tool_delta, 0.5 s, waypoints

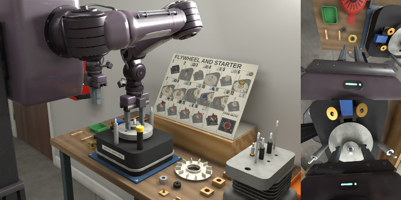R -59 447 1105, 0 100 0, 70 0 71, 62. L -233 400 1247, 0 100 0, 71 -1 -70, 20. Base. Camera 598, 0 30 95, 100 0 0

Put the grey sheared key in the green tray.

R500500502499500500476 L500499500500500499501 B500501500
